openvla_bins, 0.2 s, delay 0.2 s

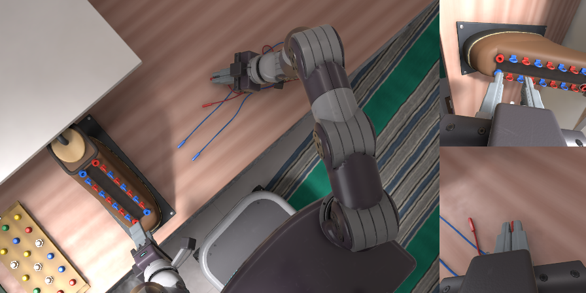R -2 -177 1437, -73 6 68, 2 -99 11, 5. L -176 196 1246, -40 -50 77, -47 -61 -64, 30. Base. Camera 2266, 0 -12 -99

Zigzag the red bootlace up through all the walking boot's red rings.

124 137 113 136 119 118 0 124 118 137 128 128 128 47 128 128 128
